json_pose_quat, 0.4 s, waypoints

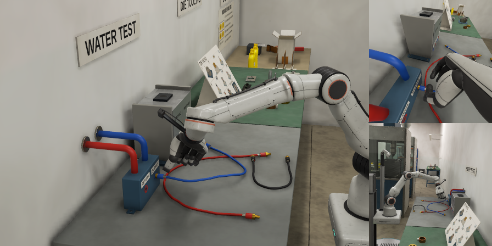R 745 127 81, 49 1 -87, -12 -99 -8, 9, tips 24 45 154, 25 89 157, 9 61 105, -14 58 93, -31 55 84. Base. Camera 441 1514 777, 16 -92 -35, -99 -17 -2
{"arm": {"position": [0.745, 0.127, 0.081], "rotation": [0.025, -0.965, 0.070, -0.250], "gripper": 0.009, "thumb": [0.024, 0.045, 0.154], "index": [0.025, 0.089, 0.157], "middle": [0.009, 0.061, 0.105], "ring": [-0.014, 0.058, 0.093], "little": [-0.031, 0.055, 0.084]}, "base": [0.000, 0.000, 0.000]}

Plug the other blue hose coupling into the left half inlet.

{"arm": {"position": [0.719, 0.042, 0.081], "rotation": [-0.003, -0.958, 0.138, -0.252], "gripper": 0.015, "thumb": [0.024, 0.041, 0.154], "index": [0.024, 0.093, 0.157], "middle": [0.009, 0.062, 0.105], "ring": [-0.014, 0.057, 0.093], "little": [-0.030, 0.055, 0.083]}}
